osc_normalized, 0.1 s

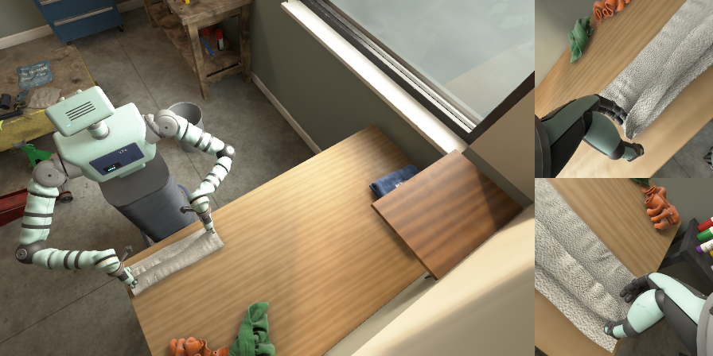R 473 -190 35, -34 1 -94, 94 -2 -34, 46, tips 12 10 105, 18 69 105, 3 69 105. L 441 190 37, -30 1 -95, -95 2 30, 44, tips 13 -10 105, 18 -67 105, 4 -68 105. Base. Camera 963 156 1342, -39 28 -88, 54 84 3

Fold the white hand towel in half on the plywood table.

[0.000, 0.000, 0.000, 0.000, 0.000, 0.000, -0.15, 0.000, 0.000, 0.000, 0.000, 0.000, 0.000, 0.000, 0.000, 0.000, 0.006, 0.002, 0.001, -0.001, -0.015, 0.000, 0.11, 0.000, 0.000, 0.000, 0.000, 0.007, 0.000, 0.000, 0.007, 0.000, 0.000, 0.000, 0.000]
